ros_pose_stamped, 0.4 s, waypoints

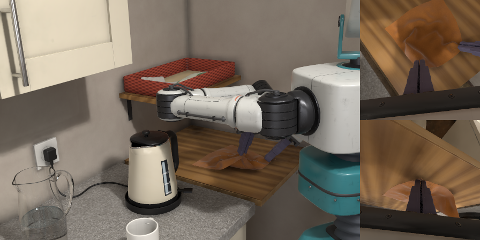R 508 -26 18, 37 54 -76, -82 57 0, 2. L 449 117 95, 42 3 -91, 8 -100 0, 2. Base. Camera -735 741 672, 90 -30 -33, -33 -94 -4
right_pose: {position: {x: 0.5082, y: -0.0257, z: 0.0181}, orientation: {x: -0.435, y: 0.830, z: 0.164, w: 0.309}}
right_gripper: {position: 0.0021}
left_pose: {position: {x: 0.4494, y: 0.1167, z: 0.0947}, orientation: {x: -0.975, y: -0.039, z: -0.218, w: 0.008}}
left_gripper: {position: 0.0020}
base: {forward: 0.0000, left: 0.0000, turn_left: 0.000}

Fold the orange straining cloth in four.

right_pose: {position: {x: 0.5082, y: -0.0257, z: 0.0201}, orientation: {x: -0.436, y: 0.830, z: 0.163, w: 0.309}}
right_gripper: {position: 0.0000}
left_pose: {position: {x: 0.4475, y: 0.1174, z: 0.0967}, orientation: {x: -0.975, y: -0.042, z: -0.219, w: 0.011}}
left_gripper: {position: 0.0043}
base: {forward: 0.0002, left: 0.0001, turn_left: 0.000}
